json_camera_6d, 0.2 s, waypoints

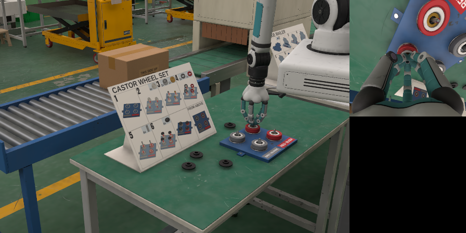R 310 17 1660, -1 92 39, -90 16 -41, 7, tips 0 -11 146, 10 -3 146, 7 9 147, -7 9 147, -11 -3 147. Base. Camera 722, 1 -92 -39
{"arm": {"position": [0.310, 0.017, 1.660], "rotation": [0.437, 0.350, -0.828, -0.899, 0.161, -0.406], "gripper": 0.007, "thumb": [0.000, -0.011, 0.146], "index": [0.010, -0.003, 0.146], "middle": [0.007, 0.009, 0.147], "ring": [-0.007, 0.009, 0.147], "little": [-0.011, -0.003, 0.147]}, "base": [0.000, 0.000, 0.000]}

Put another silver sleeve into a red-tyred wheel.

{"arm": {"position": [0.310, 0.022, 1.662], "rotation": [0.437, 0.352, -0.828, -0.899, 0.162, -0.406], "gripper": 0.000, "thumb": [0.000, -0.003, 0.142], "index": [-0.001, 0.000, 0.139], "middle": [-0.002, -0.001, 0.140], "ring": [0.000, 0.000, 0.140], "little": [0.001, -0.001, 0.139]}, "base": [0.000, 0.000, 0.000]}
